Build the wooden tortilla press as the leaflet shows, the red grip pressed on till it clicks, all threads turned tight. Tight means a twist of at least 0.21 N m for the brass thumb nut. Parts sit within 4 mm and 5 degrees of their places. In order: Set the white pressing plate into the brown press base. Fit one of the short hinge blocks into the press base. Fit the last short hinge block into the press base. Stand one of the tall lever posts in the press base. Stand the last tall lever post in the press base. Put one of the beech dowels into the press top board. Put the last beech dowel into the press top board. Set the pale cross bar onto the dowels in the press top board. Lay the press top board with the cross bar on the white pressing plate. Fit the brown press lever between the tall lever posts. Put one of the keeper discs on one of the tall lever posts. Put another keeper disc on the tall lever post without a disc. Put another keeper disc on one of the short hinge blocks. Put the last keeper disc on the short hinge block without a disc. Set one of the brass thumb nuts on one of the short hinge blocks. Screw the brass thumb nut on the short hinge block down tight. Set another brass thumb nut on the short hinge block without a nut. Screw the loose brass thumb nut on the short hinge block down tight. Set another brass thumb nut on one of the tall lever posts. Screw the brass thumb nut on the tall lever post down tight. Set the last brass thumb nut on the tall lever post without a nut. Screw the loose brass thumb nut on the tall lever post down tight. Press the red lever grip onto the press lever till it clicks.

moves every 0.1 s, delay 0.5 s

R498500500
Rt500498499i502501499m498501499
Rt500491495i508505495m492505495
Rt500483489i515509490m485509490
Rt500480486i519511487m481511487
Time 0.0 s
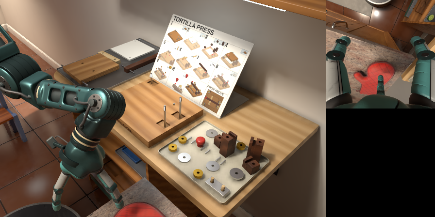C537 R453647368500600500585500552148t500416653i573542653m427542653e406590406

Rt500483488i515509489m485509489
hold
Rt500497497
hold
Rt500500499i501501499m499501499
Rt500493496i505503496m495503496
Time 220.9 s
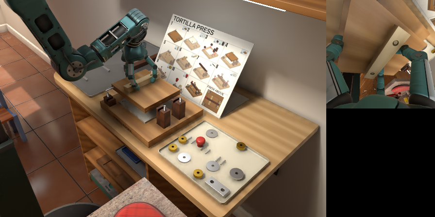C537 R477650494519596479563471428100t500408646i536521652m464521652e422607451

R498503499
hold
hold
hold
R498498498500500500500
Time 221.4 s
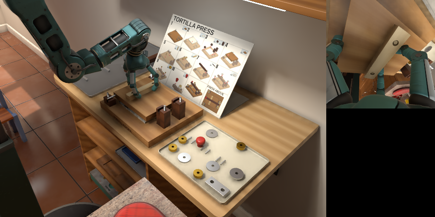C537 R478658492519595477562470428100t500408646i536521652m464521652e421608450

R498499498
R499501499
R499502499
hold
hold
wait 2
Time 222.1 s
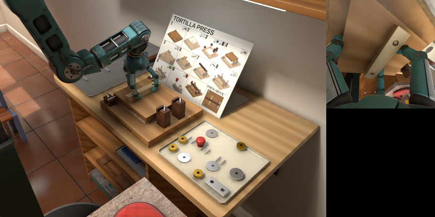C537 R478659492519596478562470428100t500408646i536521652m464521652e421608450

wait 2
Rt500544508i475486491m525486491
Rt500529510i499499503m501499503
Rt500512507i528516503m473516503
Rt500505505i536521499m464521499
Rt500506505i539523493m461522493
Rt500504503i522513493m478513493
Rt500503502i507504497m492504497
hold
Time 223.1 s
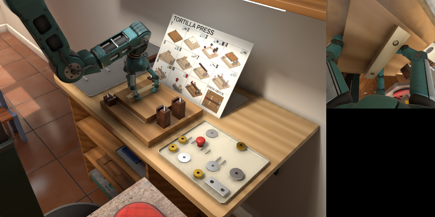C537 R478660492520595477562470428101t500407646i536521653m463521653e421608450

Rt500502501i498499501m502499501
Rt500504502
Rt500505502
Rt500506501
Rt500506502
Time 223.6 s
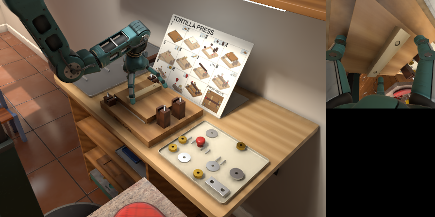C537 R477660492520595478562470428148t500409650i578545650m422545650e421608450

R499500497t500506502
Rt500507503
hold
Rt500508503
Rt500508503
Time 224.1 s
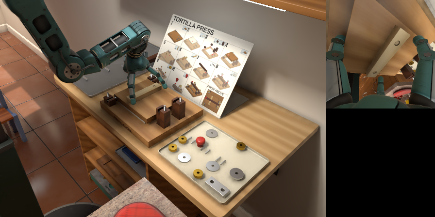C537 R477660492520595478562470428148t500409650i576544651m424544651e421608450

Rt500508503
R500500497t500509503
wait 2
Rt500509503
hold
R500496496t500509504
R500489496
R500482496t500510504
R501478497
R501479497
R500484497t500502500
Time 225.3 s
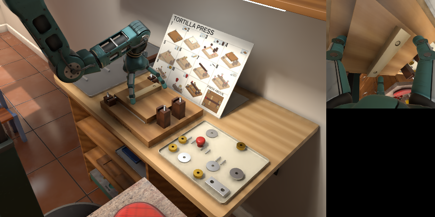C537 R477660492520595478562470428148t500411650i576544651m424544651e421608450

R499490498t500494498
Rt500493497
Rt500495498
R498500499
hold
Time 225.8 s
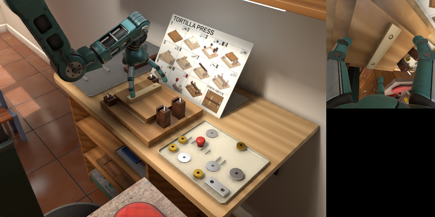C537 R478651492520595478562470428148t500420654i576544651m424544651e422607451

R503498503501495497500t500509502i494497502m505497502
R510495510502485492500t500514502i490494502m510495502
R516490520503474486500t500514501i490494501
R519485528503465482500t500509500i491495500m509495500
R519480534503459479500t500505500i490494500m510494500
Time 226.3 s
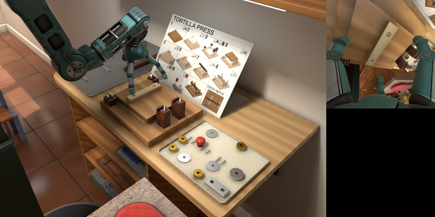C537 R477648492520595477562470428148t500414651i576544651m424544651e423607451

R516478538502457479500t500503500i490494500m510494500
R509476540501456479500t500503500i490494500m510494500
R503475540499456479500t500505500i490494500m510494500
R497475539498456480500t500507500i490494500m510494500
R491476539496456480500t500508500i490494500m510494500
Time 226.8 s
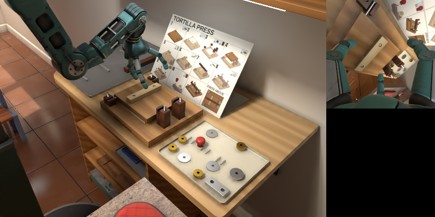C537 R484644500541591491577460450131t500429653i565537653m434538653e423607453

R484478537495456481500t500508500i490494500m510494500
R479479535494455481500t500508500i490494500m510494500
R475480531492455481500t500508500i490494500m510494500
R471483527491456481500t500509500i490494500m510494500
R468486521489457482500t500510500i496497500m505497500
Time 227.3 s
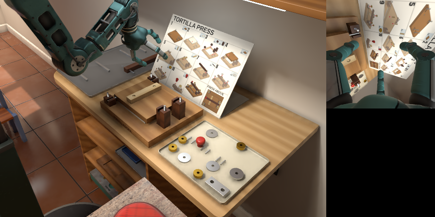C537 R490631522562571534572431512103t500436653i549529652m450529652e422606457

R466489516488457482500t500512500i495497500m504497500
R465491511486457482500t500512500m504498500
R466494506485458482500t500503499i495497499m505497499
R468495500483458482500t500511496i483490494m517490494
R470497494481459482500t500502500i499499500m501499500
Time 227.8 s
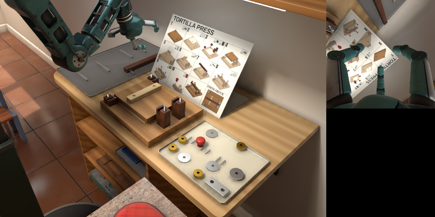C537 R479620540541559569515421559072t500449653i535520653m464521653e421605462

R472498488480459482500t500510498i491495497m509495497
R476498484479460482500t500499502i509505503m492505503
R481497480477461482500
R485495477475462482500
R490493476476465483500
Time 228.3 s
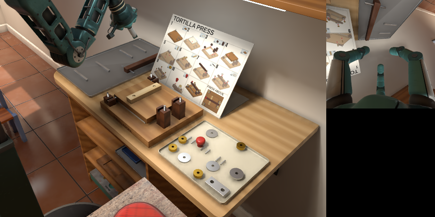C537 R461616546506571570444444561049t500462652i526515651m474515651e419604466

R494492477478470485500
R497492480481476487500
R498494484485482490500
R499496489491489494500
hold
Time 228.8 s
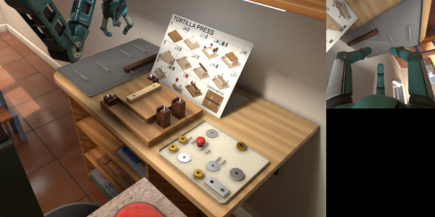C537 R450615537493593535402486517050t500466653i529517652m471517652e416603471

R499500497499499499500
hold
hold
R498502499
R498506499e507500508
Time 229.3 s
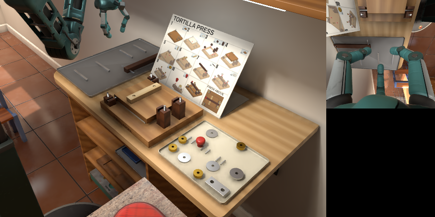C537 R449611528505600505402506479052t500466653i530517653m470517653e413602473

R499511499e507507509
R499517499e508513509
R499522499e507516508
R499528499e506519505
R499527499e506519505
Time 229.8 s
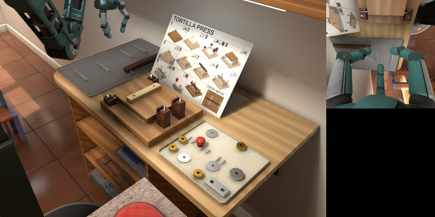C537 R449611527506600504403506479052t500466653i530517653m470517653e412602473

R498524498e507517507
R498521499e507517508
R498522499e507517508
R499522499e507517508
R499523499e507517507
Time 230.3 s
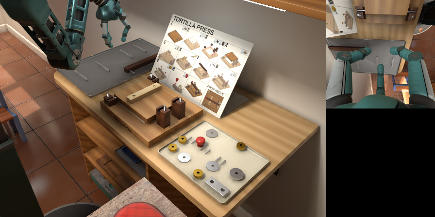C537 R449623527506600504403506479052t500466653i530517653m470517653e412611473

R499521499e507516508
R499520499e507516508
R499520498e507516508
R499522498e506517507
R498521499e506517508
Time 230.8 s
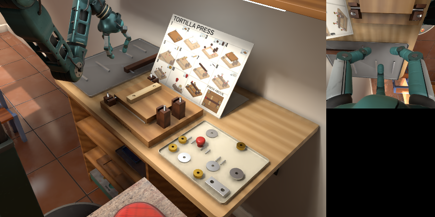C537 R449635527506600504403506479052t500466653i530517653m470517653e412625472

R498522499e506517508
R499522499e506517508
R499521499e507517508
R499517499e507516510
R499511499e507511511
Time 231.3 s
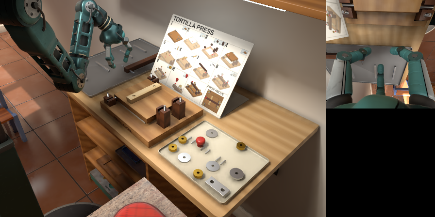C537 R449645527506600504403506479052t500466653i530517653m470517653e412634472

R499505499
hold
hold
hold
hold
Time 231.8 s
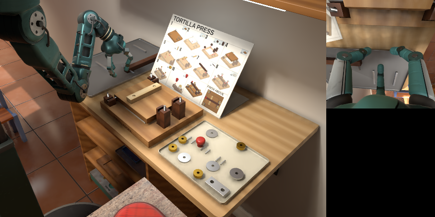C537 R449655527506600504403506478052t500466653i530517653m470517653e413645473

R504503509
R509505521499500501500
R514506532
R517507538499501501500
R517508539499501501500
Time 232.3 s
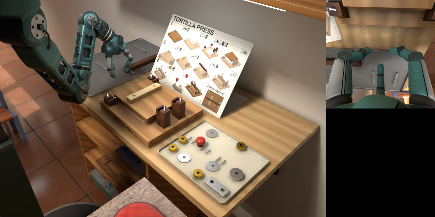C537 R449656527506600504403506479052t500466653i530517653m470517653e413647474

R517507538500500501500
R516506536500500501500
R516506534
R514506532500501501500
R513505530
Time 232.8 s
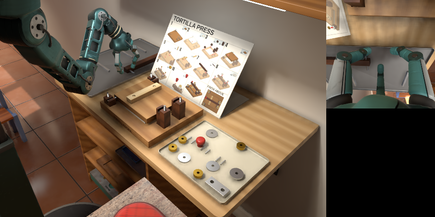C537 R456659541504600502402504479052t500466653i530517653m470517653e416642482

R512504527
R511504523500500500500
R508503518
R506502514
R504500509501500500500
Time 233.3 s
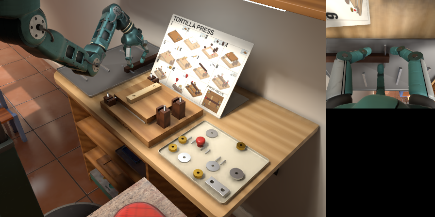C537 R464662560501600500402501480052t500466653i530517653m470517653e422630494

R502498504
R500498500
hold
R499499497
hold
